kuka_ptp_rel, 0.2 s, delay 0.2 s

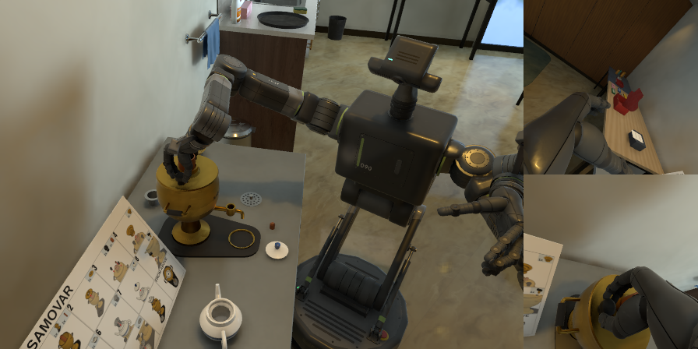R joints 136 53 -119 93 81 -112 121, 498 -423 286, 0 0 -100, -5 -100 0, 22, tips 16 27 124, 24 64 125, 6 65 125, -10 43 56, -22 42 51. L joints 67 46 -8 135 41 -97 117, 492 242 464, 73 -64 -24, -66 -75 -1, 96, tips 15 12 123, 21 -106 124, 4 -106 125, -13 -107 122, -28 -104 102. Torso joints 195. Base. Camera 1093 185 921, -69 -41 -60, -55 83 6

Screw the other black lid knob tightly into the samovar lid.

R: PTP_REL {A1 2.13, A2 7.49, A3 1.62, A4 8.63, A5 -6.75, A6 8.97, A7 -19.09}
R: GRIP(26.9)
R: SET_thumb({thumb_x 0.2, thumb_y -2.2, thumb_z 0.1})
R: SET_index({index_x 0.5, index_y 2.5, index_z -0.5})
R: SET_middle({middle_x 0.0, middle_y 3.1, middle_z 0.2})
L: PTP_REL {A1 -0.04, A2 -0.01, A3 -0.03, A4 -0.07, A5 -0.04, A6 0.07, A7 -0.03}
